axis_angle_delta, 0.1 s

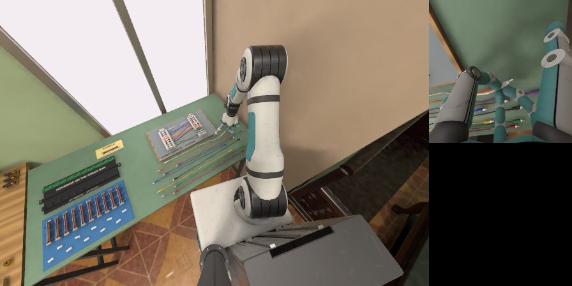R 565 -104 28, 4 3 -100, -81 -58 -5, 5, tips 0 -11 131, 105 -34 136, 7 9 132, -6 8 132, -104 -34 136. Base. Camera 9 166 832, 50 -15 -85, -29 -96 0

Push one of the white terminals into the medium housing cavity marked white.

position: -0.8 2.4 3.6; rotation: 0.22 -0.19 0.96 13.9; gripper: 0.0; thumb: 0.0 0.3 -0.1; index: -0.4 0.1 0.3; middle: -0.3 -0.2 -0.2; ring: 0.2 -0.1 -0.1; little: 0.3 0.1 0.1
base: 0.0 0.0 0.0
